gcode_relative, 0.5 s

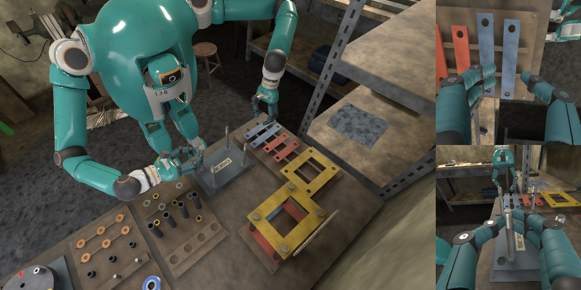R 423 -80 133, 0 98 -19, 100 0 0, 6, tips 0 -12 145, 12 11 146, -12 12 146. L 413 239 79, 4 -14 -99, -100 0 -4, 36, tips 0 27 146, 12 -26 147, -12 -26 147. Base. Camera 794 -251 705, -49 34 -80, 62 79 -5

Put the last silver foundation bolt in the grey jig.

T1 G91 G1 X-22.1 Y-2.9 Z-2.1 A-1.3 B0.2 C3.2 S0.0
T2 G91 G1 X0.0 Y0.0 Z0.0 A0.0 B0.0 C0.0 S35.6
